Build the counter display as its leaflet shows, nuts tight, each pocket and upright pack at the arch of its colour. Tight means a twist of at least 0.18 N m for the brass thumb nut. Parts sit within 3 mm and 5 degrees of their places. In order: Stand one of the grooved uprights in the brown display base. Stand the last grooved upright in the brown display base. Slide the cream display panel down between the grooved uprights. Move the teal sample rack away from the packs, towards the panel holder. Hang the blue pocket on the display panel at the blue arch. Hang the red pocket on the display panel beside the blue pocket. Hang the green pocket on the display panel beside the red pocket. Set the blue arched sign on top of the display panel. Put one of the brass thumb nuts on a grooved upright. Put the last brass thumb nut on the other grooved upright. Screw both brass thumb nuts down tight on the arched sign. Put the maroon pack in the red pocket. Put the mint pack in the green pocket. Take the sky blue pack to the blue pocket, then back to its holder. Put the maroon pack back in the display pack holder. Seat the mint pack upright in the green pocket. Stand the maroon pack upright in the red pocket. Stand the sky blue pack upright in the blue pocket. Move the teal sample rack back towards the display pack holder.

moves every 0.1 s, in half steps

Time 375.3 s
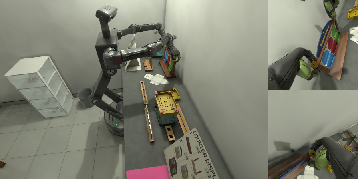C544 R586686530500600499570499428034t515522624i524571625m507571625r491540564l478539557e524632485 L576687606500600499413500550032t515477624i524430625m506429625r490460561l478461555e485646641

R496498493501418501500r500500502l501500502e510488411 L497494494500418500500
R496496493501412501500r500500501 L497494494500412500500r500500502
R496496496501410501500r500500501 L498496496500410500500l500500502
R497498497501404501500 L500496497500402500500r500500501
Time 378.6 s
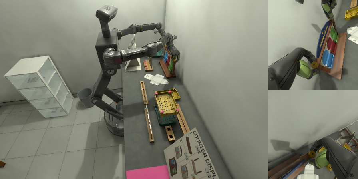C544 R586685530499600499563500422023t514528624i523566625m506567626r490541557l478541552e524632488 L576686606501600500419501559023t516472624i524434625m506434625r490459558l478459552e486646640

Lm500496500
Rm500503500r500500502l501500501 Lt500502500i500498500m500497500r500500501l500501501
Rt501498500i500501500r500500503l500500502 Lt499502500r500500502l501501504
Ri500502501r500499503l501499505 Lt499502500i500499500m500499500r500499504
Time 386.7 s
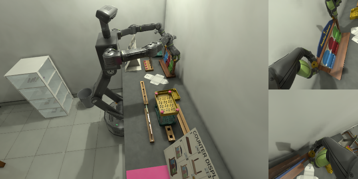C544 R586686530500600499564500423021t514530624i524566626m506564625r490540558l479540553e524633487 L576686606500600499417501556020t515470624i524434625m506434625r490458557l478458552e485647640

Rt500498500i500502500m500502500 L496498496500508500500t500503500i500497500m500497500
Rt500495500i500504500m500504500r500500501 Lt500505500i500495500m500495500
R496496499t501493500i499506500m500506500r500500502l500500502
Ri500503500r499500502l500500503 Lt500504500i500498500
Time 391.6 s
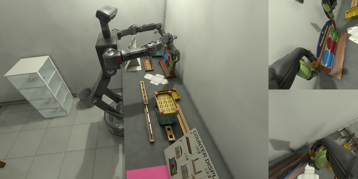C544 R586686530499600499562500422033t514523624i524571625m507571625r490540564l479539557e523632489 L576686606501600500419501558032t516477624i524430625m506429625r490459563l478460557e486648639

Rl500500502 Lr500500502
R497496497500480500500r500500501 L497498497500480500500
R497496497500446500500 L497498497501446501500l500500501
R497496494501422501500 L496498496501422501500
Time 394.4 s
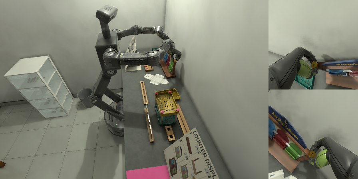C544 R586685529499600499597501525020t515530624i523564625m506565625r490540559l479540553e524631455 L576686605500600499414499450019t516470624i524437625m507435625r490459559l479461554e492647634

R499498501499582499500t502512497i499495498m500494498r500501498l500501498 L496498502501582499500t500487497m499506498r500499497l500499498
R500498500500582500500 L497500500501582499500t500488497i499506498l500499498
R497498500500582500500 L499500499500582500500t499489497r500499498
R497498500500580500500r499501498l500501499e501500586 L499500499500582500500t499490497m500505498l500499499
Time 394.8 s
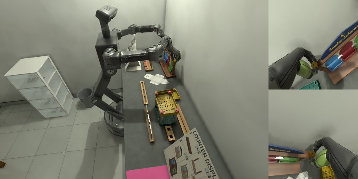C544 R586685530499600500594501465020t514530624i523564625m506565625r491541558l479541552e526630468 L576686605500600500400500509019t516470624i523437625m506435625r490458557l478460552e485647641

R500498500499580499500 L497500500499582499500t499491498i499505499r500499499
R500496500499582499500 L497500500499582499500m500504499l500499499
R497496500500566500500t501507499i500497500m500497499e487524584 L497500500499566499500t499495499i500503500m500502500
R496498499500532500500t500501500i500499500m500499500r501500501 L499500499501534499500t500499500i500501500m500501500l500501500
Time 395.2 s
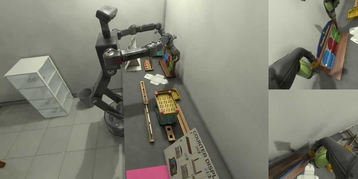C544 R586685530500600500563500423021t514530624i524565625m506566625r490542556l478542551e524632487 L576686606501600499418501557020t516471624i524437625m506435625r490458556l478459551e485648640

Rt500498500i500502500m500502500 Lt500502500i500498500m500498500l500501501
R496498496500500500500t500496500i500504500m500504500 Lt500504500i500496500m500496500
Rt501496500i500504500 L497500497500500500500t500504500i500495500m500495500
Lm500497500r500501501
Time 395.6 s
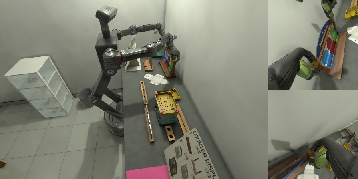C544 R586685530499600500563500422029t514526624i524569625m506570625r491542557l478542551e524633488 L576687606501600500419501559028t516475624i524432625m506431625r490458556l478460552e486648639

Rt501497500r500499502l500500502 L497496497t500503500i500497500m500498500r500501502l500500503
Ri500501500m500501500r500497503l500498505 Lt499502500i500498500r500502506l501501503
Rt500498500i500501500r499499506l500499503 L497496497i500498500r500501505l501501506
Ri500501500r499500504l501498505
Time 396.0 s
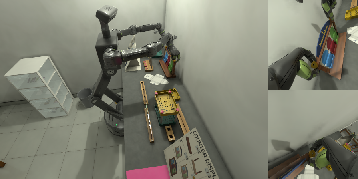C544 R586685530499600499563500422032t515523624i524570625m507571625r490540561l478540555e524633488 L576686606501600500419501558032t515477624i524430625m506429625r490459562l478461556e486648639

R498498496500484500500i500501500r499500503l501499504 L499496499500484500500r500500502
R498498496500450500500r500500502 L497498497501450501500t500501500r500500502l500500502
R497498494501426501500r500500502l500500502 L496498496501424501500r500500502
R496496493501414501500r500500502 L498496493500414500500r500500502
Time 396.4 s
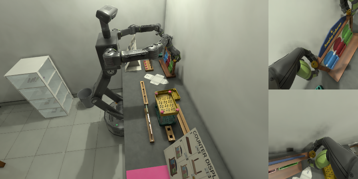C544 R586686530499600499588500453033t515523624i524571625m507571625r490540564l479539559e525632477 L576687606500600500402500522033t515477624i524429625m506429625r490459564l478461559e484648641

R497496494501412501500r500500502l500500501 L500494494499410499500r500500502
R497498497501408501500e497498419 L498496496497406500500
R497500497501402501500 L500498497499400501500
R497498497503406500500 L500496497500404500500
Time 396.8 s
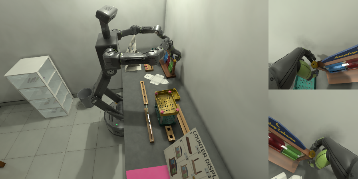C544 R586685529499600498598501522033t515523624i524571625m507571625r490540566l479539560e525632459 L576686605500600499412500453033t515477624i524429625m506429625r490459566l478461559e489648637

R498498496504410501500 L500496497500408500500
R498498496503428500500 L498498496500426500500
R500496497501462499500e500498492 L497498497501460501500
hold
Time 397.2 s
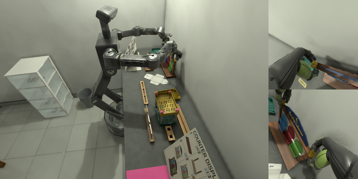C544 R586685529500600499580501560033t515523624i524571625m507571625r490540566l479539560e524635451 L576686605501600500439500421033t515477624i524429625m506429625r490459566l478461559e497648628

R496496502500498500500
Rt500505500i500496500m500495500 Lt500496500i500505500m500505500
R499498499
Ri500496500m500495500 L498496496t500496500i500505500
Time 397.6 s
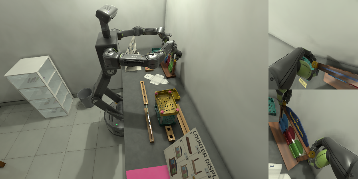C544 R586685529499600499580501560025t515527624i524567625m507567625r490540566l479539560e524634451 L576686605500600500439500421026t515474624i524433625m506433625r490459566l478461559e497648628

Rt500501500i499500500m500499500 Lt500496500i500503500m500503500
Rt500506499i500498500m500497499r500501499l500500499 Lt500499500i500501500m500501500
Rt501512497i499495499m500495498r500500497l500500497 Lt500495499i500503499m500503499r500500499l501500499
Rt502517495i499492498m499492497l501500497 Lt501490497i499506498m500506497r500500497l501500497
Rt501514496r500500497 Lt501486496i499508498m500508497
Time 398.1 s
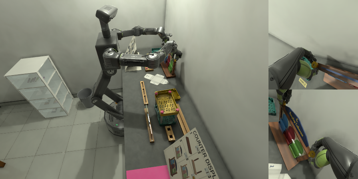C544 R586685529499600499580501560020t515530624i523565625m507566625r490540564l479539557e524634452 L576686605500600499439500421021t515471624i524436625m506435625r490459565l479461558e497648628

R497498497500514500500t501510498i500495499r500500497l501501498 L499498499500512500500i499507498r500500497
R497498497500544500500t500509498m500493498l500500498 L499498499500544500500t501486496i499508498m500509497r500500497l501499498
R496498499500570500500r500500497l500500498 L496498499500570500500l501499498
R496498502499580499500i499496499m500494498r500500497l500500498e508478549 L496498502499580499500r500500497l500499498
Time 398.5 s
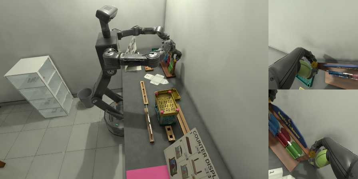C544 R586685529499600500594501534020t515530624i524564625m506565625r490540561l479540555e524632454 L576686605500600500419500442019t516470624i524437625m506436625r490460561l479460555e492648633

R497498503499582499500 L496498502499582499500t500487496m500507498r500500497l500500498e457496542
R499498501500582500500t502510497r500501497l500501498 L496498502501582499500i499506498m500506498l500500498
R500498500500582500500 L499498501501580499500t499489497i499505499r500499497l500499498
R500498500499582499500t502509498i500497499l500501498 L500500500500580500500m500506498l500499498
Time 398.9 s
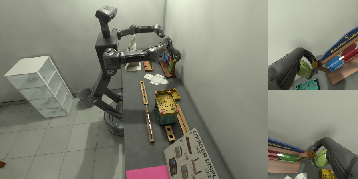C544 R586685530499600500597501474020t514529624i523564625m506565625r490541557l479540553e526630468 L576686605500600500400500499019t516471624i524437625m506436625r490459558l479460553e484648640

R497498500499582499500r500501499 L499500499500582500500t499490498
R497498500500580500500l500501499 L497500500500582500500t499491498m500505499r499499499l500499499
R497498500500570500500t501506499i500498500m500496499 L497498500500572497500t500494499i500503499m500503499
R497498500500536500500t500501500i500499500m500499500l500500501 L497498497500538497500t500499500i500501500m500501500r500500501l500500501
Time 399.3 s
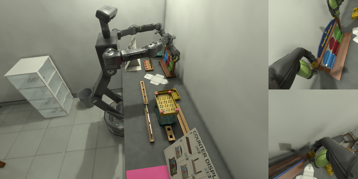C544 R586685530499600500566500425021t515529624i524564625m506565625r490541557l478541551e524632487 L576686606500600499416501554020t516471624i524437625m506436625r490458556l478458551e485648640

R496498499500510500500t500498500i500502500m500502500r500499500 Lt500501500i500498500m500498500r501501501l500501501
Rt500496500i500504500m500504500 Lt500503500i500496500m500496500
R497498497t500495500i500505500m500504500 Lt500504500i500495500m500495500
Ri500503500m500503500
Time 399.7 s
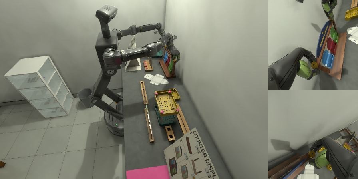C544 R586685530499600500562500422028t514526624i524568625m506569625r491541557l478541552e524632488 L576686605501600499419501558026t516474624i524433625m506432625r491459557l478459552e486649639

Ri500502500r500499502l501498502 Lt500502500i500496500m500497500r500501502l501501502
Rt501498500i500501500r500501505l500499503 Lt499502500r499501502l501502503
Rm500501500r500500505 Lr499499505l501501505
Ri500501500l500500502 L497496497500502500500r499500504
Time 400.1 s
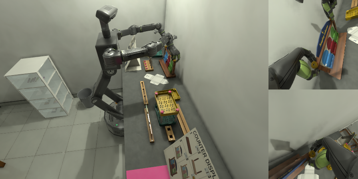C544 R586685530499600500562500422032t515523624i524570625m506571625r491541561l478540555e524632489 L576686606501600499419501558032t516477624i524429625m506429625r490460560l479461555e486649639

R498498496500486500500r499500502l500500502 L497498497500488500500r500501503l500501503
R498498496500454500500r500500502e509488447 L499498499501454501500r500501503l500500502
R497498494500426500500r500500502l500500502 L497498497501426501500r500500502l500500502
R496498493501414501500r500500502 L497494494500414500500r500500502
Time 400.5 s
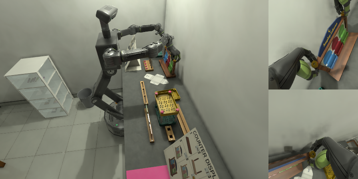C544 R586686530499600499584500445033t515523624i524571625m506571625r490540563l478540557e525630478 L576687606500600500405500531033t515477624i524429625m506429625r490460564l479461558e484648641

R496498493501414501500r500500502l501500502e502494414 L498494493499412499500r500499502
R496498496501410501500r500500502e496496417 L500498494500406500500
R499498499503404503500 L500498497499402501500
R499498499504406501500l500499501 L500498497497404500500
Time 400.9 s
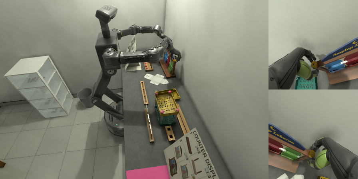C544 R586686530499600499599502511033t515523624i524571625m506571625r490540566l479540559e525630459 L576686605500600499407500463033t515477624i524429625m506429625r490460566l479461559e488648637

R498498496503412500500 L500496497500410500500
R498498496503424500500 L498496496501424501500
R500498497503456500500e497498489 L497496497500456500500e529500467
L496498499500484500500
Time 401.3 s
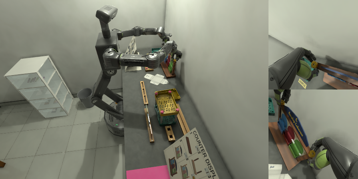C544 R586686529499600500580501560033t515523624i524571625m506571625r490540566l478539560e524633452 L577686604501600499438500421033t515477624i524429625m506429625r490460566l479461559e497648628

L496498502
Rt500505500i500496500m500495500 Lt500496500i500505500m500505500
hold
Ri500496500m500495500 Lt500496500i500505500m500505500
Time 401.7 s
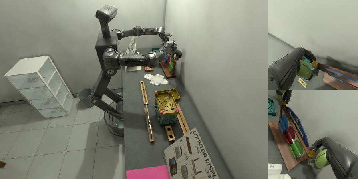C544 R586686529499600500580501560027t515526624i524568625m506568626r490540566l478539560e524632452 L576686605501600499439500420027t515474624i524433625m506432626r490460566l479461559e497648628

Rt500501500i499500500m500499500 Lt500499500i500501500m500501500
Rt500505499i500498500m500497499r500500499l501500499 Lt500497499i500501499m500502499r500500499
Rt501512497i499494499m500494498r500500497l501500497 Lt500491498i499504499m500505498r500500497l500500498
Rt501517495i499491498m500491497 Lt501485496i499507498m500508497l501500497
Ri499493498r500500497 Lt501489497i499505499m500506498r500500497
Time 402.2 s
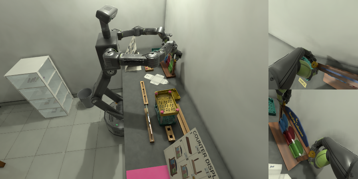C544 R586686529499600500580501560020t515530624i523565625m506565625r490540564l479539557e524632452 L576686605501600499439500421020t516470624i524435625m506434625r490460564l479461558e497648628

R497496497500508500500i499493498m499491497r500500497l501500497 L497496497500508500500t500491498i499505499m500506498r500500497l501499497
R496498499499536499500 L497498497500538500500t500492498r500500497
R494498500499566499500r500500497 L497498500500568500500r500500497l500500498
R496496502499580499500t502514496m500492497r500500497l500500498 L496498502500580500500r500500497l500500498
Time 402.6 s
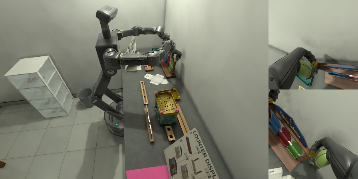C544 R586686529499600499593501537020t515530624i523564625m505565625r491540561l480539555e524630454 L576686605500600499420499440020t516470624i523436625m506435625r490460561l479460555e493649633

R497498503500582500500 L496498502501580499500
R499498501500582500500t502513496i499494498r499501497l500501498e509494572 L496500502501580499500t500489497i500506499m500507498r500499497l500499498
R500496500499582499500t502512497i499495499m500493498 L497500500500582500500t500488497l500499498
R500496500499582499500l500501499 L499500501500582500500i499506498
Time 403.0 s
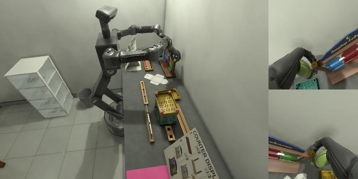C544 R586686530500600500597500477020t515530624i523564625m506565625r490541557l479540552e525628467 L576686605500600500400500496019t516470624i524436625m506435625r490459557l479459552e485648640

R499498501500582500500t502511497r500501499l500501499e497502593 L499500501500582500500r499499499l500499499
R499496501500582500500t502510497e490516595 L497500500500582500500t500490498i499504499m499506498
R497496500500574500500t501507498i500497499m500495498 L497498500500576497500t500494499i500503500m500504499
R496498499499544501500t500502500i500499500m500499500 L497498497500546497500t500498500i500501500m500501500r501500500
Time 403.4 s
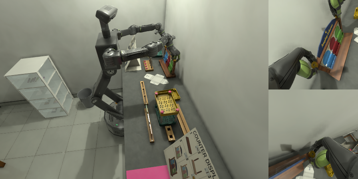C544 R586685530500600500567500426020t515530624i523565625m506565626r490541557l479541551e524631486 L576686606500600500415500553020t516471624i524436625m506435625r490458557l478458551e485649640

R496498499t500499500i500501500m500501500r500499500l500499501 Lt500501500i500499500m501499500l500501500
R494498497500502500500t500497500i500504500m500503500 Lt500503500i500497500m500497500
Rt501495500i500505500m500505500r500499501 Lt500505500i500495500m500495500
R497498497t501495500i500506500m500505499r500500503l500500502
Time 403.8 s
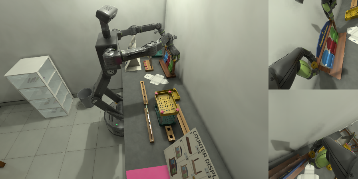C544 R586686530500600499563500422027t514527624i524568625m506569626r490540557l478540552e523632489 L576686605501600500419501559026t516474624i524433625m507432626r491458557l478459551e486649639

Ri500503500m500503499r500499504l501499505 Li500497500m500497500r499501502l501500501
Rr500500506 Lt499501500i500498500r500503503l501501503
Rr500500505l500500502 Lt499501500r499501506
Rl500500502 Li500499500r500500504l500501506
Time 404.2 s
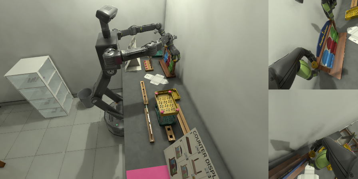C544 R586686530500600499563500422033t515523624i524571625m506572625r490540563l479539557e523632489 L576687606501600500419501558032t515476624i524430625m507429626r491461560l479460554e486649639

Rr500500502l500500502 Lr500500503
Rr500500502 Lr500500502
Rl500500502 Lr500500502l500500502
Lr500500502
Lr500500502
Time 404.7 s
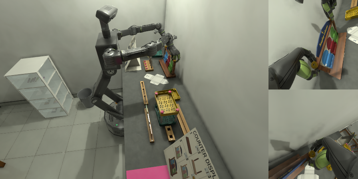C544 R586686530500600499563500422033t515523624i524571625m506572625r490540566l478539559e523632489 L576686606501600500419501558032t515477624i524429625m507429626r490460564l478461559e486649639

R497498497500492500500 L499498499500492500500
R498498496501462501500 L499498499500460500500
R500496494501430501500 L497498497501430501500
R497496492501416501500 L497496494500416500500
